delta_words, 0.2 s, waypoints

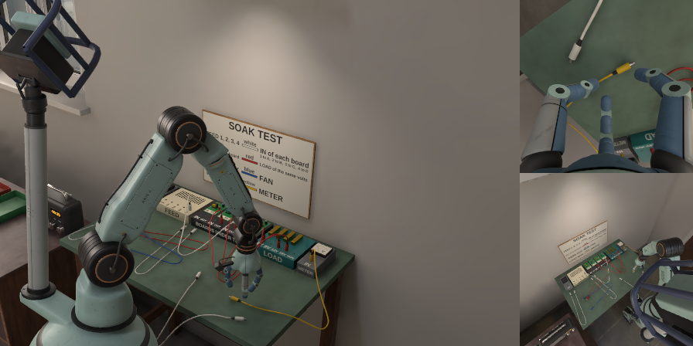R -11 1071 1337, 0 100 0, 1 0 100, 46, tips 0 -21 147, 46 27 147, -17 9 147. Base. Camera 1131, 1 45 89, 100 -3 0

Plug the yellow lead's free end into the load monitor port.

R down 3 near 1 tipaway 0t500499500i500500500m500500501 B500500500
